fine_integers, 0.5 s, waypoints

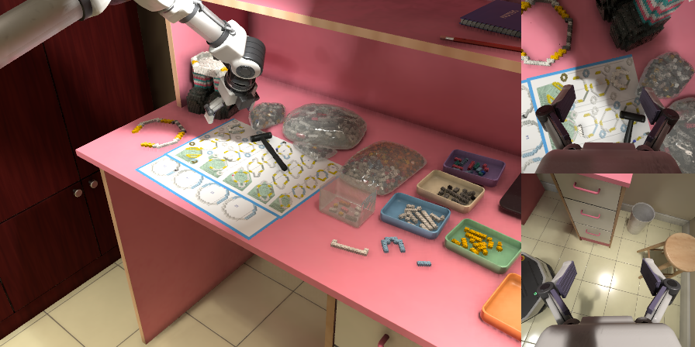R 624 -327 128, 43 62 -66, 87 -49 11, 96. L 498 712 68, -22 51 -83, 90 44 3, 96. Camera 495 -443 673, 5 82 -56, 100 -9 -4
62431,-32657,12800,-22062,-13644,-10864,9600,49824,71213,6850,-13849,-22308,-4487,9599

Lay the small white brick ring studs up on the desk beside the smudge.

62424,-32614,12809,-22047,-13644,-10877,9600,51032,74389,4883,-15351,-20421,-5381,9600
